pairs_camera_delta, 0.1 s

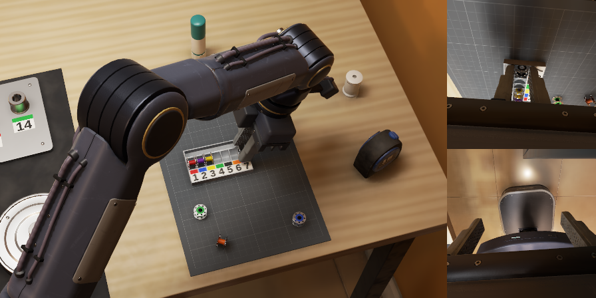R 116 296 788, -2 51 86, 35 81 -47, 110. L 33 -3 1178, -32 55 77, 26 84 -48, 20. Camera 1042, 2 -50 -86

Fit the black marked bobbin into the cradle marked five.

R: position x=+0 y=+0 z=+0 rotation rx=+0.1 ry=+0.0 rz=+0.0 | L: position x=+0 y=-1 z=+0 rotation rx=-0.1 ry=-0.1 rz=+0.0 grip=-3
